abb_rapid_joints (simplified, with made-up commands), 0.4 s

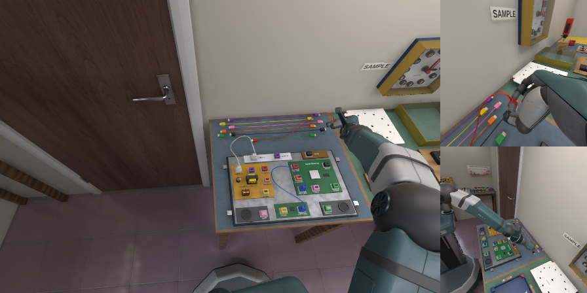R joints -53 60 69 0 58, 506 651 79, -16 64 -75, 98 18 -5, 3, tips 18 34 106, 19 59 108, 7 45 62. Torso joints 640. Base. Head 77 58. Camera -43 240 743, 11 51 -85, 98 -22 0
MoveAbsJ [-52.9,59.7,69.4,0.2,57.9], v10, fine, tool0;
g_MoveTo 2.9;
Set_thumb [18.3,34.2,106.2];
Set_index [18.9,58.8,107.9];
Set_middle [6.6,45.4,62.4];
Set_torso [639.7];
Set_base [0.0,0.0,0.0];
Set_head [77.3,58.4];

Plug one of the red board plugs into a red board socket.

MoveAbsJ [-52.9,59.4,69.9,0.0,57.9], v150, fine, tool0;
g_MoveTo 0.0;
Set_thumb [19.5,46.2,99.4];
Set_index [20.8,47.9,101.4];
Set_middle [6.7,45.0,61.6];
Set_base [-84.8,2.7,-3.8];
Set_head [77.2,58.4];
